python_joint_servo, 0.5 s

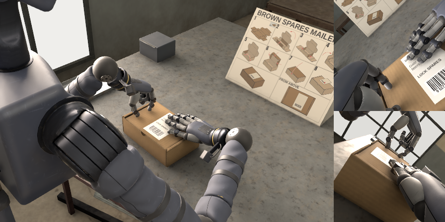R joints 25 30 -27 89 95 -74 -69, 481 -92 737, -1 43 -90, 2 90 43, 29, tips 55 104 74, 27 143 98, 4 154 101, -20 145 97, -40 123 85. L joints 20 13 -35 130 3 -103 32, 449 74 805, 5 -1 -100, -99 14 -5, 19, tips 15 -24 124, 15 -71 125, 7 -43 74, -10 -40 66, -22 -39 60. Torso joints 588. Base. Camera -195 -682 1565, 56 56 -61, 72 -70 1
right.servo_j([0.439, 0.522, -0.476, 1.560, 1.654, -1.295, -1.203])
right.gripper.move(0.029)
right.move_thumb(0.055, 0.104, 0.074)
right.move_index(0.027, 0.143, 0.098)
right.move_middle(0.004, 0.154, 0.101)
right.move_ring(-0.020, 0.145, 0.097)
right.move_little(-0.040, 0.123, 0.085)
left.servo_j([0.345, 0.228, -0.618, 2.262, 0.052, -1.794, 0.563])
left.gripper.move(0.019)
left.move_thumb(0.015, -0.024, 0.124)
left.move_index(0.015, -0.071, 0.125)
left.move_middle(0.007, -0.043, 0.074)
left.move_ring(-0.010, -0.040, 0.066)
left.move_little(-0.022, -0.039, 0.060)
torso.move(0.588)
base.move(0.000, 0.000, 0.000)

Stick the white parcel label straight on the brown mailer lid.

right.servo_j([0.429, 0.595, -0.426, 1.521, 1.711, -1.360, -1.262])
right.gripper.move(0.027)
right.move_thumb(0.055, 0.103, 0.074)
right.move_index(0.027, 0.144, 0.095)
right.move_middle(0.005, 0.150, 0.105)
right.move_ring(-0.017, 0.140, 0.102)
right.move_little(-0.040, 0.122, 0.086)
left.servo_j([0.336, 0.233, -0.624, 2.253, 0.042, -1.776, 0.566])
left.gripper.move(0.015)
left.move_thumb(0.016, -0.028, 0.124)
left.move_index(0.016, -0.066, 0.124)
left.move_middle(0.007, -0.043, 0.073)
left.move_ring(-0.010, -0.040, 0.065)
left.move_little(-0.021, -0.039, 0.059)
torso.move(0.587)
base.move(0.000, 0.000, -0.001)
